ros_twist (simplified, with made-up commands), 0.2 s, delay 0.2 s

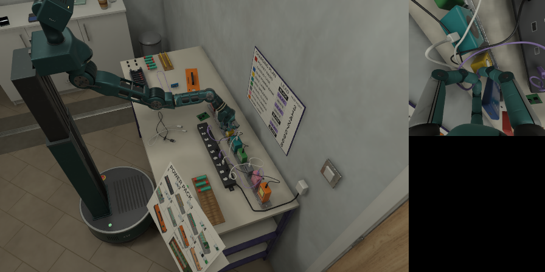R 727 -199 93, 28 -6 -96, -52 83 -20, 3, tips 0 -6 135, 11 6 153, -9 5 137. Base. Camera 221 -1145 1298, 22 60 -77, 94 -34 1

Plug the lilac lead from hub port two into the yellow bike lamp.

twist: {linear: {x: 0.000, y: 0.000, z: 0.000}, angular: {x: 0.00, y: 0.00, z: 0.00}}
gripper: {position: 0.000}
thumb: {thumb_x: 0.000, thumb_y: 0.000, thumb_z: 0.000}
index: {index_x: -0.002, index_y: -0.001, index_z: -0.006}
middle: {middle_x: 0.000, middle_y: 0.000, middle_z: 0.000}
cmd_vel: {linear: {x: 0.000, y: 0.000}, angular: {z: 0.00}}
